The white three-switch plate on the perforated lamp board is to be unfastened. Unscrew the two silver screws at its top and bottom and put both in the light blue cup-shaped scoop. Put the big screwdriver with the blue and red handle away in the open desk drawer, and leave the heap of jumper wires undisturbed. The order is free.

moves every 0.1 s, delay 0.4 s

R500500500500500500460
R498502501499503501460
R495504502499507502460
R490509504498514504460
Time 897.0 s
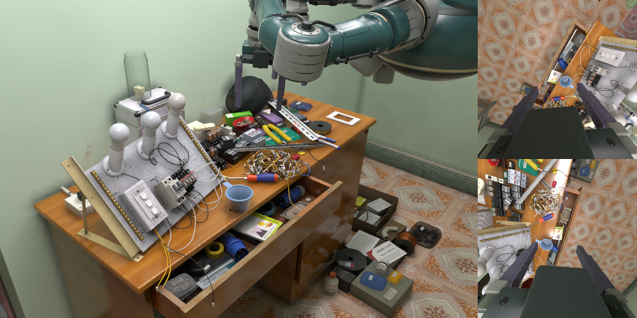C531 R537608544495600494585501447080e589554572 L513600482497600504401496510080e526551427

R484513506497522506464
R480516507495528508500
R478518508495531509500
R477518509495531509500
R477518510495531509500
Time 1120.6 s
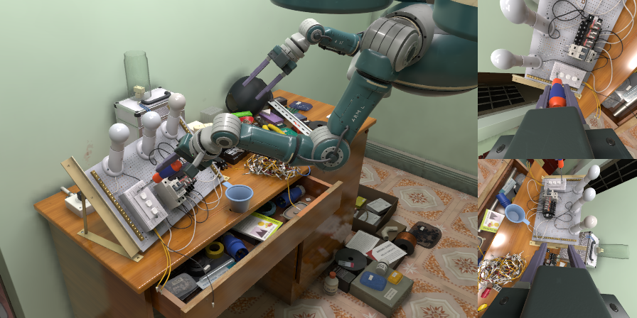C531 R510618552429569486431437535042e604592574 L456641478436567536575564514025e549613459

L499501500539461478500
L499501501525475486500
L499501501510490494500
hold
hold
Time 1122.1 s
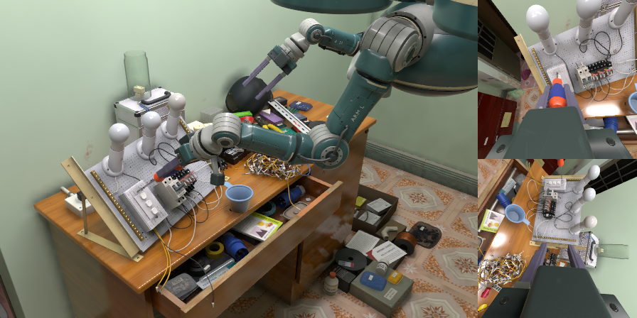C531 R510618552429569485431437535042e604592574 L457640477436568537568527568025e549613461

L501500500460541522500
L501500500460541522500
L500500500460541523500e494479468
L500500500460541523500
L501500499460541523500
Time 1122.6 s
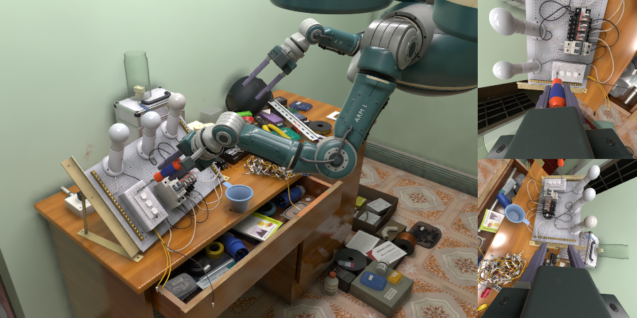C531 R510618552429569485431437535042e604592574 L457641477435567535562574474025e550610444

L500500499460541523500
L500500500460540523500
L500500499459540523500
L500500500459541522500
L500500499460541522500e481464491
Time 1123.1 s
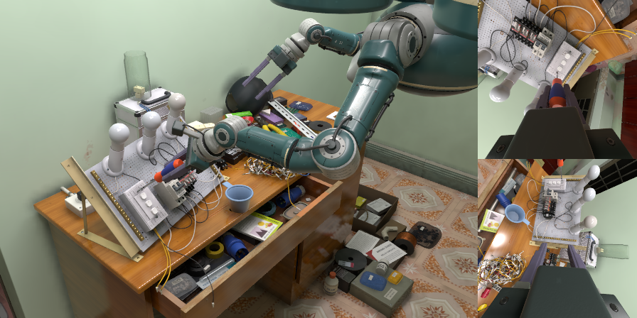C531 R510618552429569485431437535042e604592574 L458641477433565536488538408025e547599429

L499499499460541522500
L500500499459540523500
L499499499460540523500
L500499500460540522500e492485501
L499499499460540522500
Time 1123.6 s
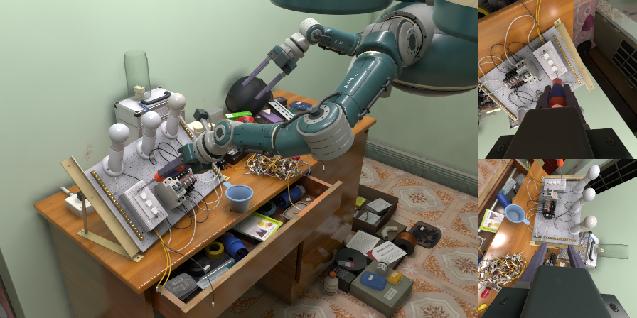C531 R510618552429569485431437535042e604592574 L458641477433564538428458444025e539584422

L500500500459540522500
L499499500459541523500
L499499501459541523500
L500499500460541522500
L500499500459541522500
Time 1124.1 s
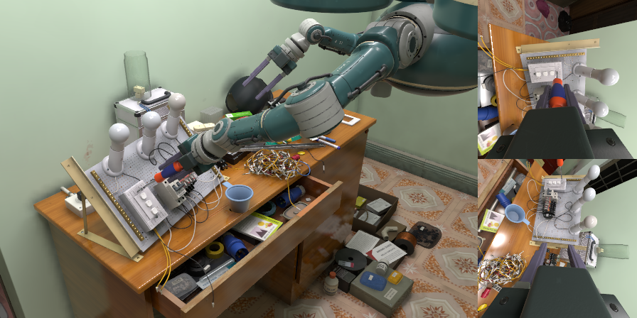C531 R510618552429569486431437535042e604592574 L458641477435565539449424541025e533574422

L500499500459541523500
L500500501460540523500
L500500501459541523500
L500499501462538521500
L499500501475525514500
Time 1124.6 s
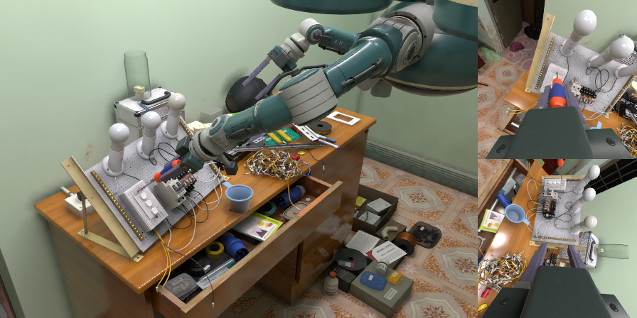C531 R510618552429569486431437535042e604592574 L457640477436567539527473592025e530569424

L498502501
hold
hold
L500499500500500500500
hold
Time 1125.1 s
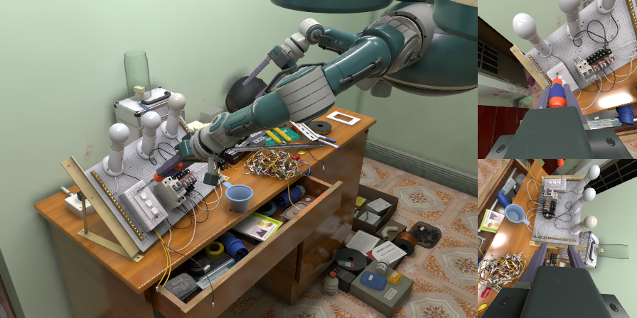C531 R510618552429569486431437535042e604592574 L457640477436567537573537558025e529568424

hold
L499501501
L498502501
L497502501
L498502501
L499501501
hold
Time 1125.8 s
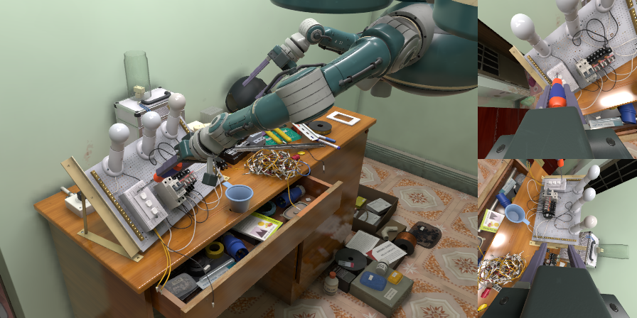C531 R510618552429569486431437535042e604592574 L457641477436567537573537558025e529569425

hold
L499501500516484491500
L499501500533468482500
L499501500541459478500
L499501501541458477500
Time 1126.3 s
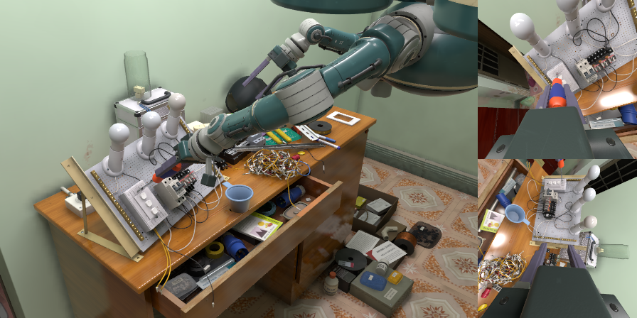C531 R510618552429569485431437535042e604592574 L456641478436567537573537558025e529569425

L499501501541458477500
L499501500542459477500
L499502500542459477500
L499502500542458477500
L499501501541458477500
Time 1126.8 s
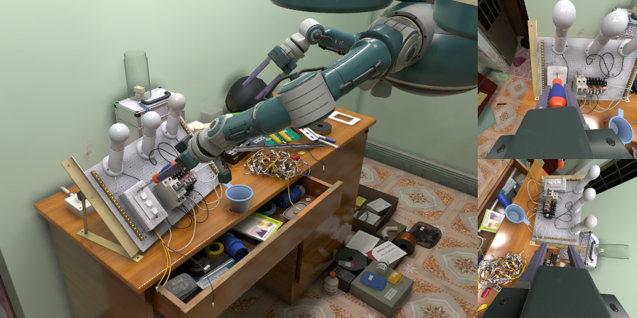C531 R510618552429569485431437535042e604592574 L456641477436567538536482592025e530571425

L499502501541459477500e513524498
L499502501542459477500
L499502501542458477500
L499501502541458477500
L499501501541458477500
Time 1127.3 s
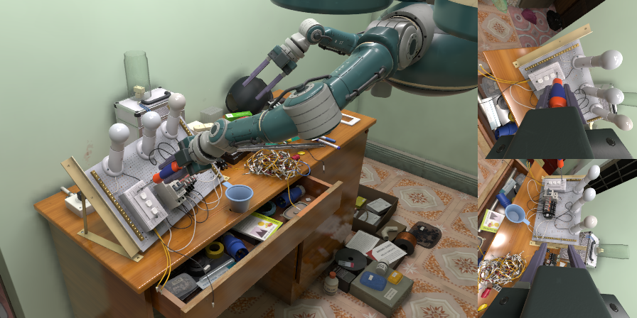C531 R510618552429569485431437535042e604592574 L456642477435565539456426551025e533576423

L499502501541458478500
L499502501541459478500
L499501502542458477500
L499501502542458477500
L499501502542458477500
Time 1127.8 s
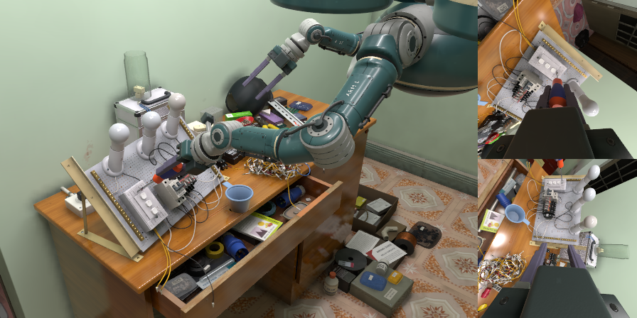C531 R510618552429569485431437535042e604592574 L457642477434565538426452453025e542591425

L499501502541458477500
L498500501542458477500
L498500501542458477500
L498500501542459477500
L498500501541459477500
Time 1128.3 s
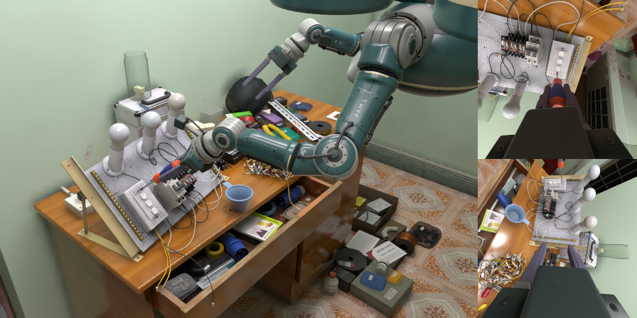C531 R510618552429569486431437535042e604592574 L457642477433565536479530407025e549606437

L498500501541458477500
L498500501542458477500
L498501501541459477500e496499524
L499501501541459477500e497498511
L499501500542458477500e498499502
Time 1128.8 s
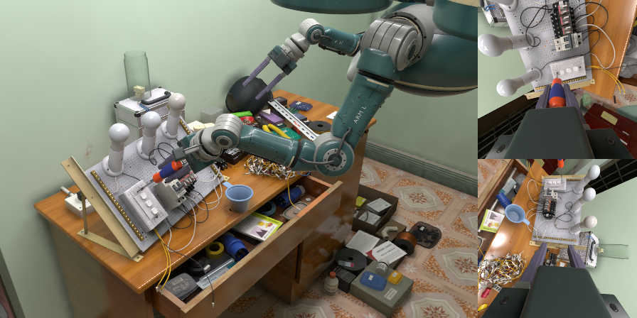C531 R510618552429569486431437535042e604592574 L457641478435567536556574463025e550613453

L499501500542458477500e498499502
L498501500542459477500
L498501500539462478500
L499501501525475486500
hold
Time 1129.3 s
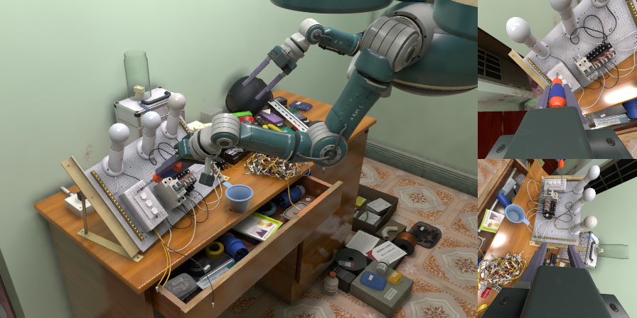C531 R510618552429569485431437535042e604592574 L456641477436567537572535560025e549613463

L499501501502498499500
hold
hold
L502499500
L504497498498503502500
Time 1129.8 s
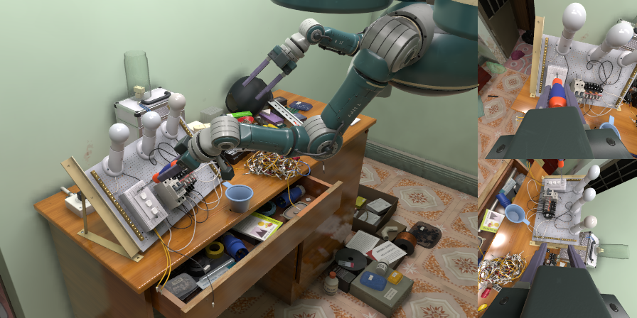C531 R510618552429569486431437535042e604592574 L456641477436567538533478592025e547612469

L503496498484516509500
L501498499469531517500
L500499500461539522500
L501500500460541523500
L501500500460541523500
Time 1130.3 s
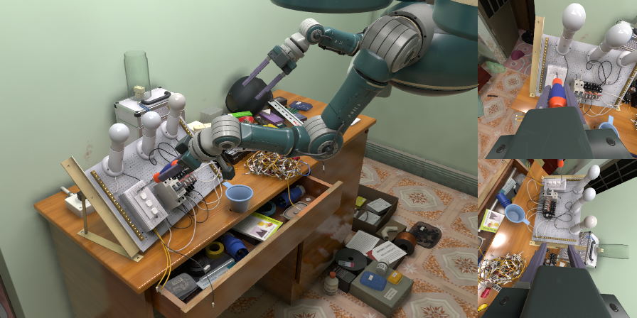C531 R510618552429569486431437535042e604592574 L457641477436566539534479592025e548612469

L500500500459541523500
L500500501460541523500
L501500501460541523500
L501500500460541523500
L501500500459541523500
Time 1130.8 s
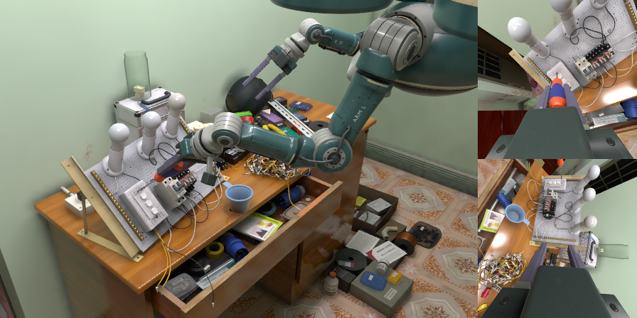C531 R510618552429569485431437535042e604592574 L457640477436567537576548544025e550613454

L500500500459541523500
L500500500460541523500
L500500499460541523500
L500500499459541523500
L500500499460541523500e486469477
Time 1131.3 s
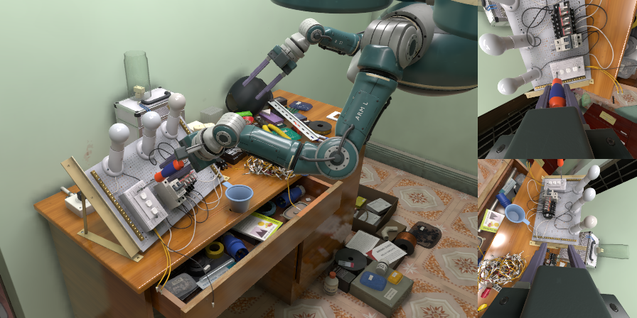C531 R510618552429569485431437535042e604592574 L458641477434567535544572446025e549607438

L500500499459541523500
L500500499459541523500
L500499500460541522500
L500499499460540522500
L500499499460540523500
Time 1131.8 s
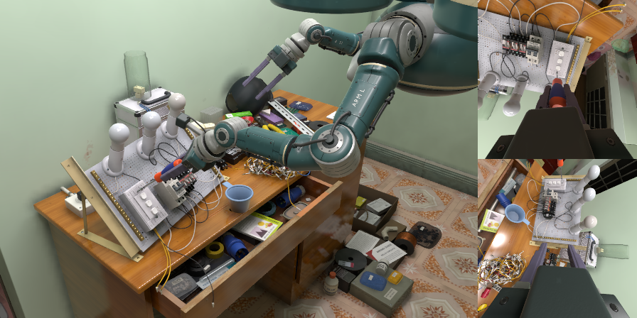C531 R510618552429569485431437535042e604592574 L458641477433565536464515408025e545595426

L500500500459541523500
L499500500460540522500
L499499499459540522500e491485503
L499499500460540522500
L500499500459541523500
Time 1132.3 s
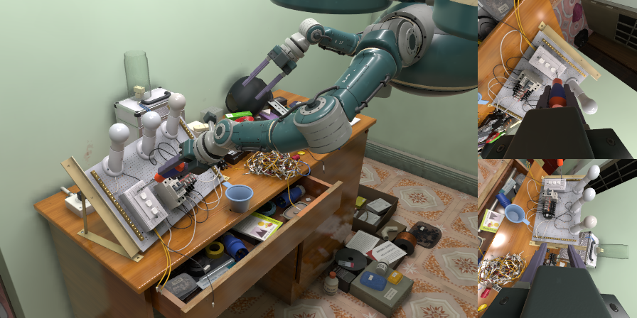C531 R510618552429569486431437535042e604592574 L458641477433564539426440472025e537579421

L499499500459541523500
L500499500459541523500
L499499500459541523500
L500499500459541523500
L500500501459540522500
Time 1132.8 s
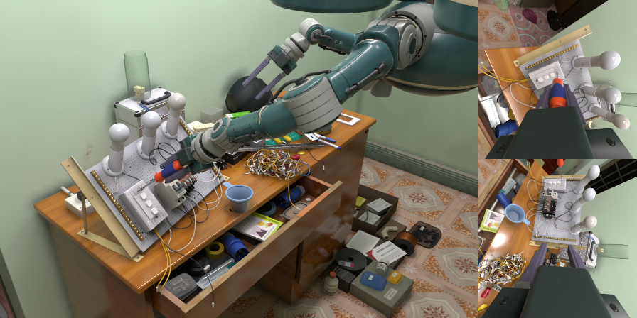C531 R510618552429569486431437535042e604592574 L457640477435565540470431565025e532571423

L500500501459541523500
L500500501462539521500
L499500501475525514500
L498501502
hold
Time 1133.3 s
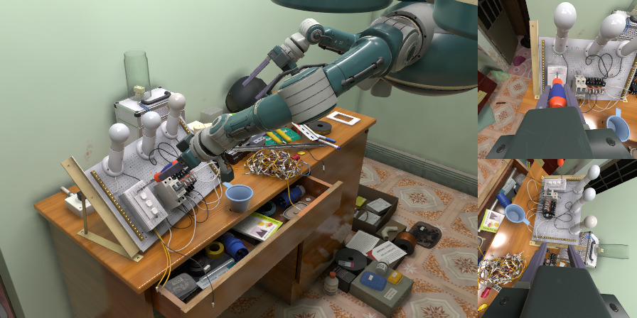C531 R510618552429569486431437535042e604592574 L457640477436567538549497587025e530568424

L499501500500500500500
hold
L500500500
hold
hold
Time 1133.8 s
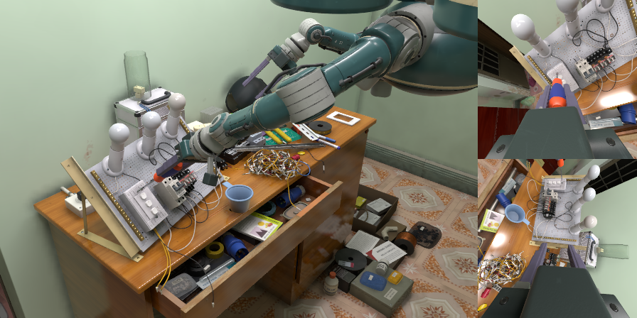C531 R510618552429569486431437535042e604592574 L457641477436567537573537558025e529569425

L499501501
L498502501
L498502501
L498501501
hold
hold
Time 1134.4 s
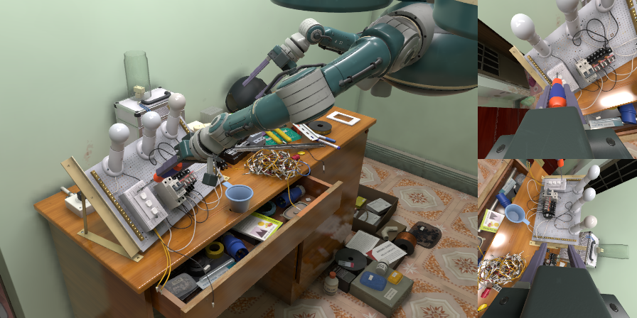C531 R510618552429569486431437535042e604592574 L457641477436567537573537558025e529569425

L499501501516484491500
L499501500533468482500
L499501500541459478500
L499501500541458477500
L499501500541459477500
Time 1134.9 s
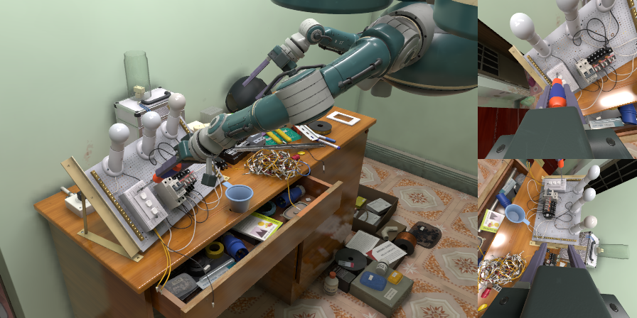C531 R510618552429569485431437535042e604592574 L456641477436567537573537558025e529569425

L499501500541459477500
L499502500542458477500
L499502501541458477500
L499502501541459477500
L499502501541459477500
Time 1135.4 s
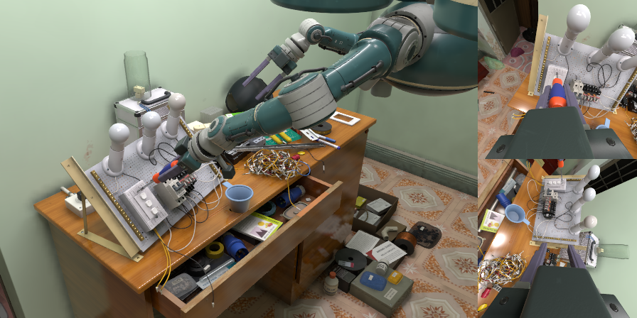C531 R510618552429569485431437535042e604592574 L456641477436566539521466592025e530571424

L500502501542458477500
L500502501542458477500
L499502501541459477500
L499501501541459477500
L499501502541459477500
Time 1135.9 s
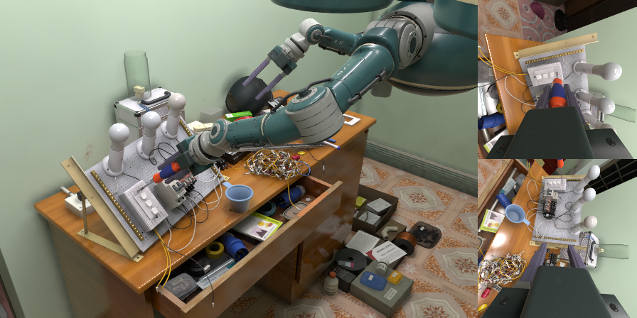C531 R510618552429569485431437535042e604592574 L456642477435565539444424533025e534578423

L500501502541458477500
L499501502541458477500
L499501502541459477500
L499501502541459477500
L499501502541459478500
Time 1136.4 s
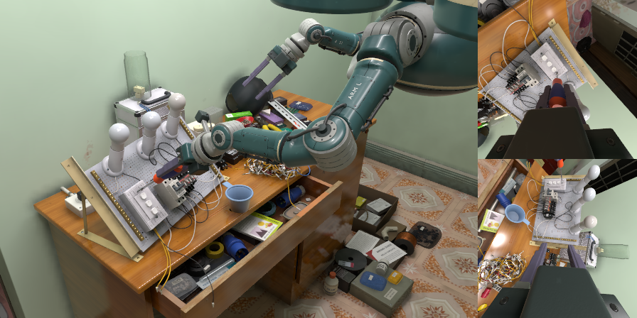C531 R510618552429569486431437535042e604592574 L457642477434565538431466437025e543593426

L499501502541459477500
L499500501541459477500
L498500501541459477500
L498500501541459477500
L498500501541459477500
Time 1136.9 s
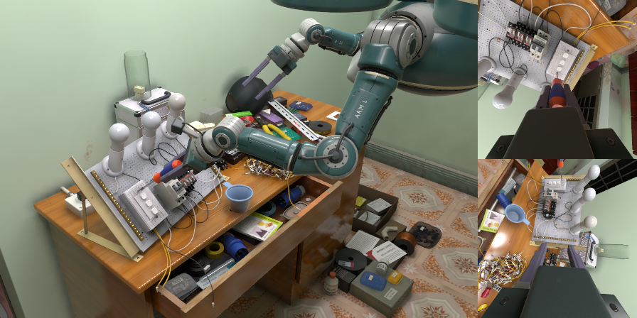C531 R510618552429569486431437535042e604592574 L457642477433565536496545411025e549607439

L498500501541458477500
L498501501541459477500e495501527
L498501501541459477500e496500515
L498501500541459477500e497499504
L498501500541459477500e498499501
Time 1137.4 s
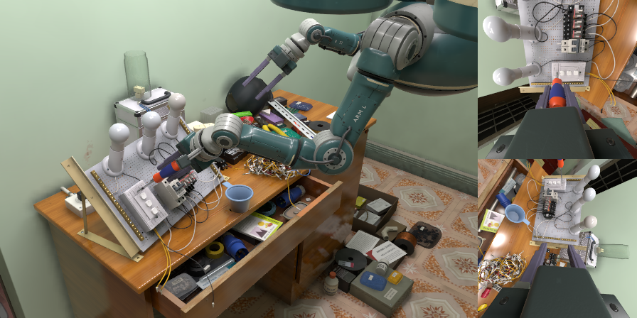C531 R510618552429569486431437535042e604592574 L457641477435567536566573484025e550613456

L498501500541459477500
L498501500539461478500
L499501501525475486500
hold
hold
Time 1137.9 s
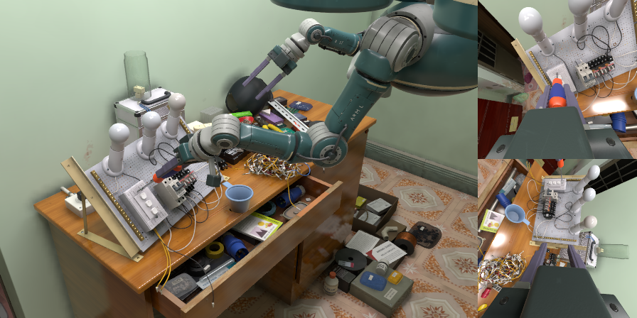C531 R510618552429569485431437535042e604592574 L456641477436567538564519574025e548613463

L498501501500500500500
hold
hold
L501498500
L504496498497503502500
L504496498484516509500
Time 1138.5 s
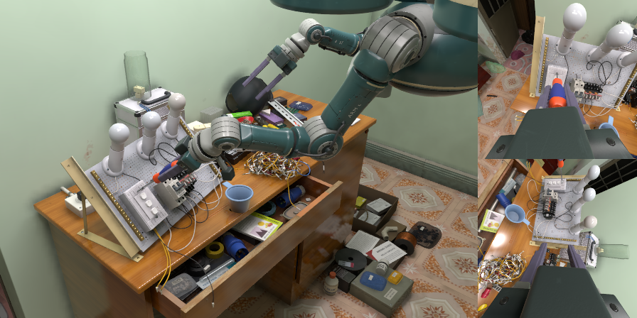C531 R510618552429569485431437535042e604592574 L456641477436566539532477592025e547612469

L501498499469531517500
L499499500461539522500
L500499500460541523500
L501500500459541523500
L501500500460541523500
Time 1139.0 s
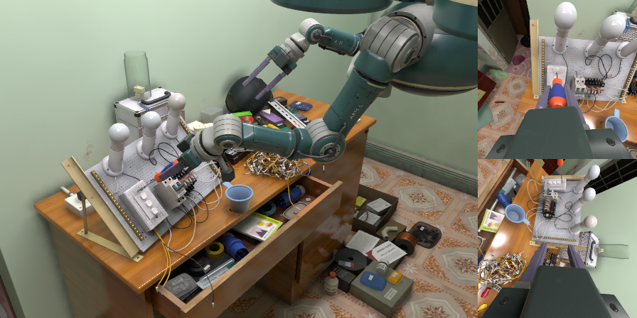C531 R510618552429569486431437535042e604592574 L458640477436567538547494588025e548613467

L501500501460541523500
L500500501460541523500
L500500500459541523500e498485466
L501500500460541523500
L501500500459541523500
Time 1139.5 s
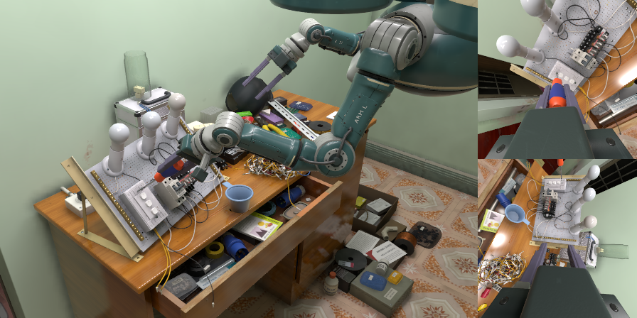C531 R510618552429569485431437535042e604592574 L458640477436567536575564515025e550612451

L500500500460541523500
L500500499460540523500
L500500499460541523500
L500500500459541523500
L500500499459541522500e483465482
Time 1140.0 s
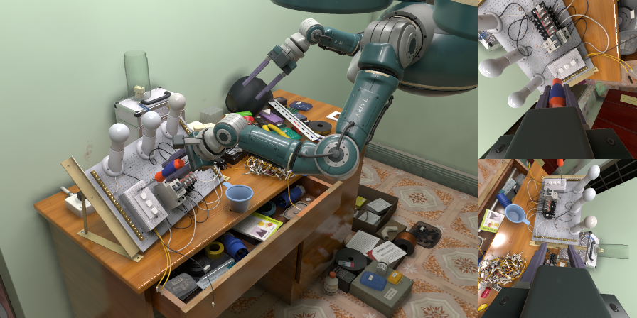C531 R510618552429569485431437535042e604592574 L458640477434566535521562424025e549604434

L500500499459541522500
L500500499460541523500
L500500499460540523500
L500499499460540522500
L499499500460540522500
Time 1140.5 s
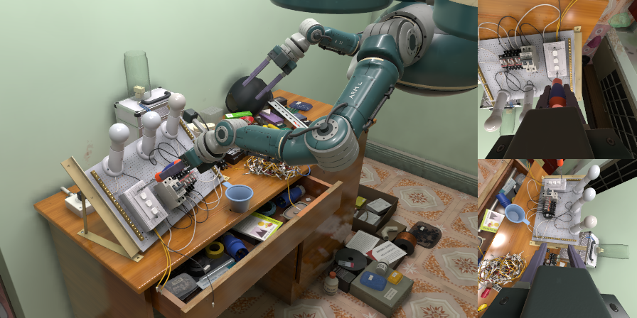C531 R510618552429569485431437535042e604592574 L458641477433565537444490417025e543590424

L498499499460540522500e491485502
L499499500460540522500
L500499500459541523500
L499499500459541523500
L500499500460541522500
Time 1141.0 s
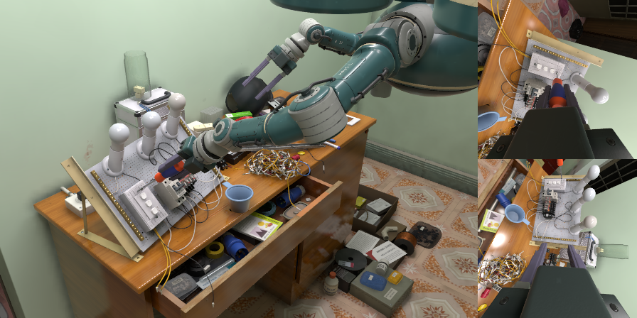C531 R510618552429569486431437535042e604592574 L458641476434564539431428501025e535576421

L500499500460541523500
L500499500459540523500
L500500501459540523500
L500499501459541523500
L500500500459541523500
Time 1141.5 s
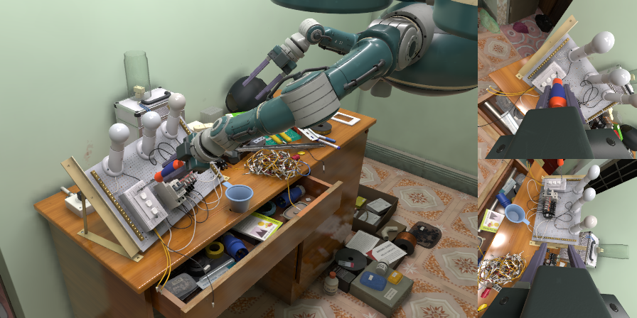C531 R510618552429569486431437535042e604592574 L458640476436566540495445583025e531570423

L500500501462538521500
L499501502475525514500
L498501502
L498501501498502501500
hold
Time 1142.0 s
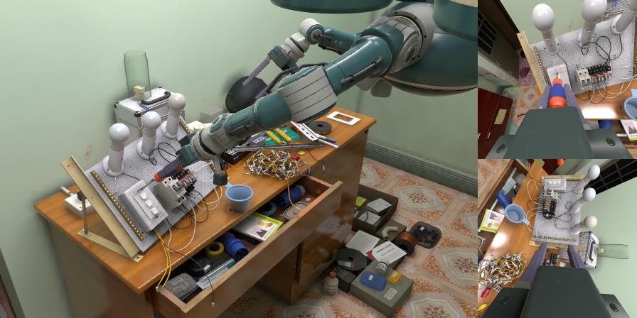C531 R510618552429569486431437535042e604592574 L458640477436567538565521573025e530568424

L500500500
hold
hold
L499501500
L498502501
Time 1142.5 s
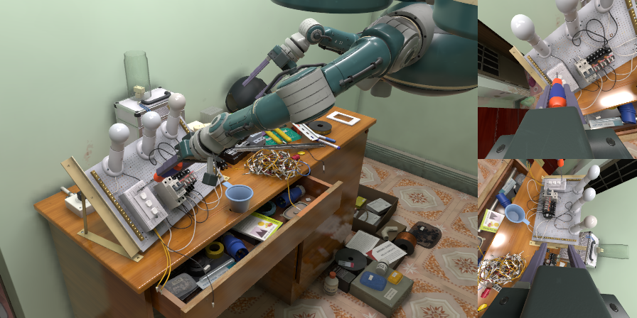C531 R510618552429569486431437535042e604592574 L457641477436567537573537557025e529568424

L498502501
L498501501
hold
hold
L499501501516484491500
L499501500532467482500
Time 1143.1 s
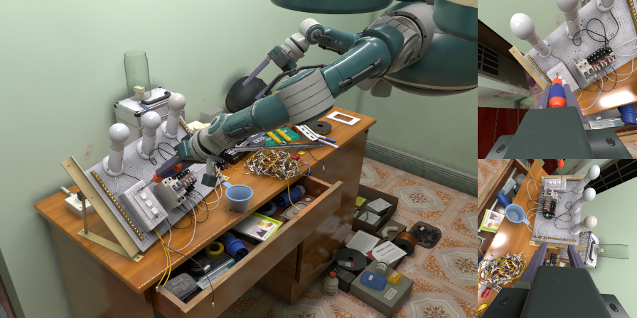C531 R510618552429569486431437535042e604592574 L456641477436567537573537558025e529569425

L499501500540459478500
L499501500542458477500
L499501500541459477500
L499501500542458477500
L499502500541458477500
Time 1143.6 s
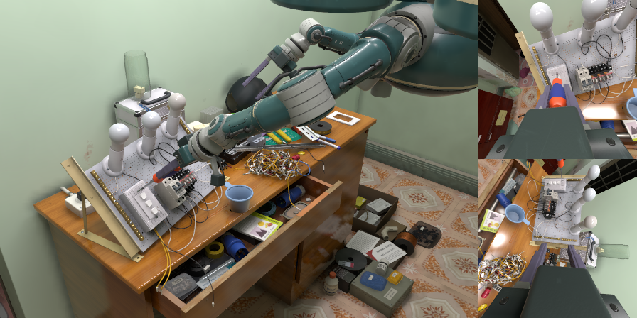C531 R510618552429569485431437535042e604592574 L456641477436567538556506583025e530570425

L499502500541459477500
L499502500541459477500
L499502501542458477500e514525498
L500502501542458477500
L500502501542458477500
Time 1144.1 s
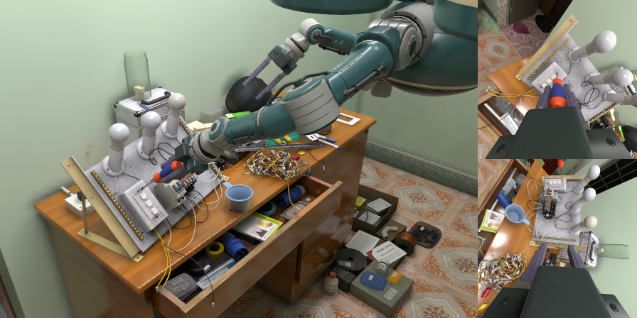C531 R510618552429569485431437535042e604592574 L457641477436566539479435573025e532573423

L499502501541459477500
L499502501541459477500
L500501501541459477500
L500501502541459477500
L499501502541459477500
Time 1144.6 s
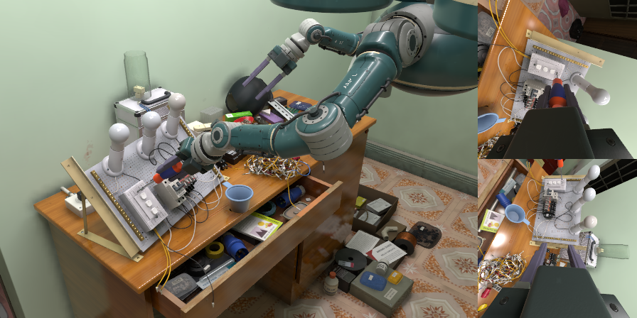C531 R510618552429569485431437535042e604592574 L457642477434564539426435481025e538584423

L499501502541459478500
L499501502541459478500
L499501502541459477500
L499500502541459477500
L499500502541459477500
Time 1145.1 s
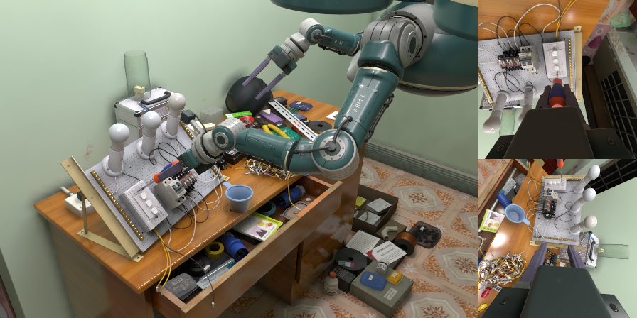C531 R510618552429569486431437535042e604592574 L457642477434565537457507410025e547601431

L499500501541459477500
L498500501541459477500
L499500501541458477500
L499500501541458477500
L499501500541459478500e496500524
